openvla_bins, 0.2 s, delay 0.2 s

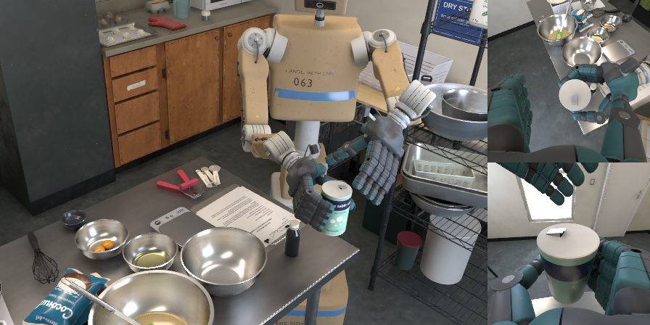R 254 131 1518, 56 68 -48, -80 29 -52, 73, tips 0 -52 180, 43 47 183, 14 47 183, -14 47 183, -43 47 183. L 290 29 1460, -64 76 9, -36 -41 84, 156, tips 0 101 178, 43 -93 183, 14 -93 183, -14 -93 183, -43 -93 183. Camera 1113, 3 -85 -53

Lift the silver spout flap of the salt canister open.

128 128 128 128 128 128 96 128 128 128 128 128 128 128 128 128 128 128 128 128 128 128 122 118 123 106 156 126 255 128 128 128 128 128 128 128 128 128 128 128 128 128 128 128
